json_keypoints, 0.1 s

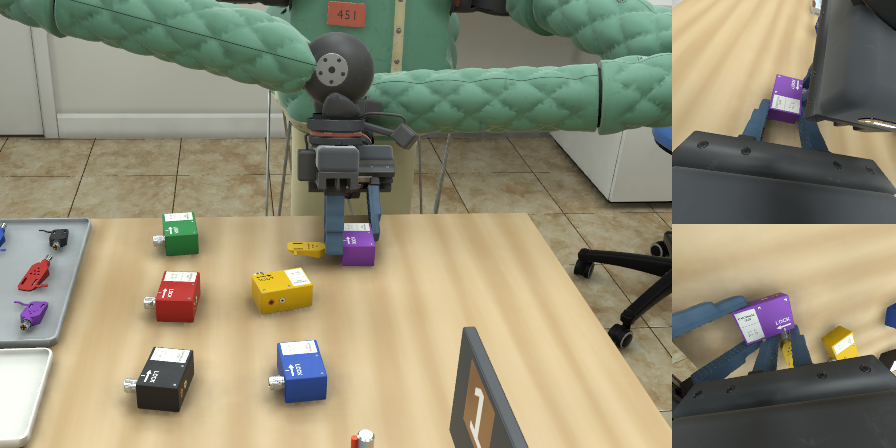R 738 -76 825, 31 1 -95, 95 4 31, 18. L 695 -47 820, 86 5 -50, 6 -100 0, 40. Camera 1658 -117 1337, -88 4 -47, 2 100 4
{"right": {"points": [700.9, -77.1, 939.4, 719.5, -76.4, 819.4, 755.8, -75.0, 831.1]}, "left": {"points": [591.2, -53.3, 880.4, 696.7, -77.0, 820.4, 693.4, -17.6, 820.5]}}

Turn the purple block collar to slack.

{"right": {"points": [701.0, -77.0, 940.0, 728.1, -76.1, 822.7, 747.3, -75.3, 828.8]}, "left": {"points": [591.3, -53.1, 880.5, 696.4, -72.1, 820.4, 693.7, -22.4, 820.5]}}
